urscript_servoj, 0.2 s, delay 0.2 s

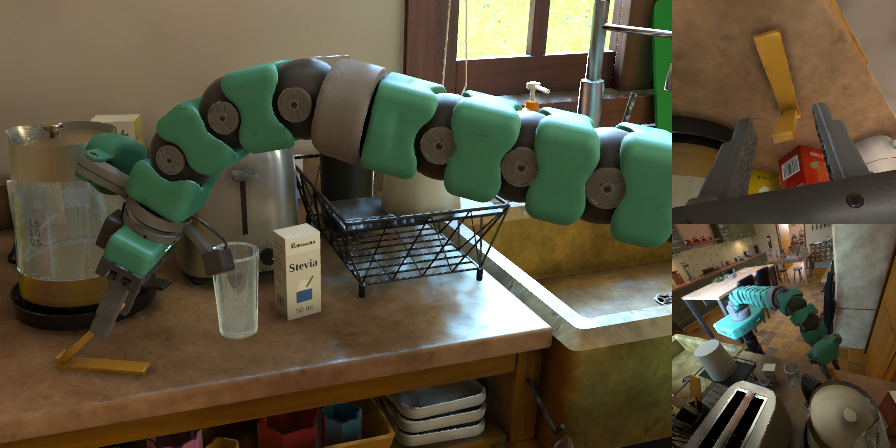R joints 2 27 9 -1 1 25 -7, 866 -240 71, 45 -11 -89, 26 97 1, 44. Torso joints 366. Camera 700 536 469, -10 -93 -36, -99 11 -1
servoj([0.0422, 0.4736, 0.1635, -0.0180, 0.0125, 0.4354, -0.1156])
rq_move(153)
set_torso([0.366])

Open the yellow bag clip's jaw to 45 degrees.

servoj([0.0085, 0.4106, 0.1833, 0.0441, -0.0591, 0.4107, -0.1169])
